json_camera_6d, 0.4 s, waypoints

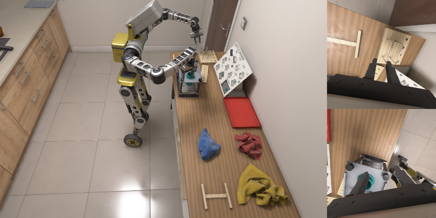R 176 -233 1520, -2 65 76, -85 38 -36, 72. L 321 -624 1937, 26 61 75, 96 -24 -13, 26. Base. Camera 1238, 3 -65 -76
{"right": {"position": [0.176, -0.233, 1.520], "rotation": [0.522, 0.653, -0.549, -0.853, 0.382, -0.357], "gripper": 0.072}, "left": {"position": [0.321, -0.624, 1.937], "rotation": [-0.095, -0.754, 0.650, 0.962, -0.237, -0.134], "gripper": 0.026}, "base": [0.000, 0.000, 0.000]}

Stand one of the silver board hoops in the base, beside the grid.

{"right": {"position": [0.124, -0.154, 1.415], "rotation": [0.797, 0.472, -0.378, -0.604, 0.591, -0.535], "gripper": 0.072}, "left": {"position": [0.369, -0.603, 1.975], "rotation": [-0.073, -0.754, 0.653, 0.917, -0.309, -0.254], "gripper": 0.026}, "base": [0.000, 0.000, 0.000]}
